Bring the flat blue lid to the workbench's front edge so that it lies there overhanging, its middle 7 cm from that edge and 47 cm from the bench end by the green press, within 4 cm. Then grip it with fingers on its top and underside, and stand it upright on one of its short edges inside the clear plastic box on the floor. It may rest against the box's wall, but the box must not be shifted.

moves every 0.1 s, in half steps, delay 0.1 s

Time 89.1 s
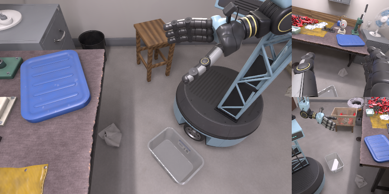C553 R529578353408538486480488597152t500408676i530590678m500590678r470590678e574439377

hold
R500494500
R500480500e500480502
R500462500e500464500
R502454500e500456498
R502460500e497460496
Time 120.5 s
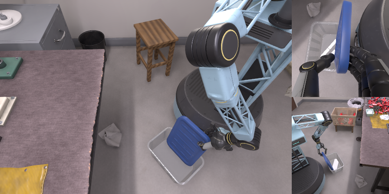C553 R589724345463587532574507567038t500467676i530528678m500528678r470528678e551571350

R507482493t500490500i500509500m500510500r500510500
R513472491t500495500
R516462489
R521446482t500501500
R526428476i500501500
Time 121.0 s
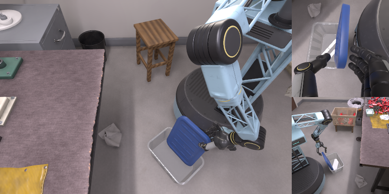C553 R592717343463587531574507567059t500457676i530539678m500539678r470539678e551565349

R526412478
R523404481
R518406486
R514414491502500500500
R509432494
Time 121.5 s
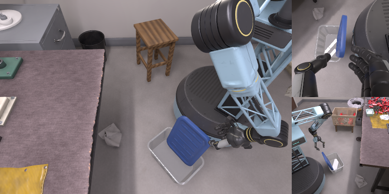C553 R598696338463588531574508567058t500458676i530539678m500539678r470539678e550551347

R507454494
R504476497
hold
hold
hold
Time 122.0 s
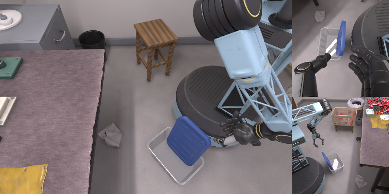C553 R599686337463587532574507567058t500458676i530539678m500539678r470539678e549543348

hold
hold
hold
hold
hold
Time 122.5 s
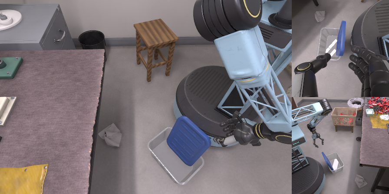C553 R599686337463587532574507567058t500458676i530539678m500539678r470539678e549543348

hold
hold
hold
hold
hold
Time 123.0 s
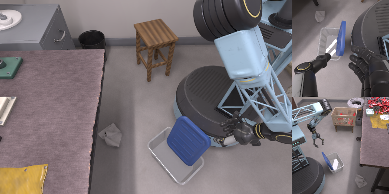C553 R599686337463587532574507567058t500458676i530539678m500539678r470539678e549543348

done
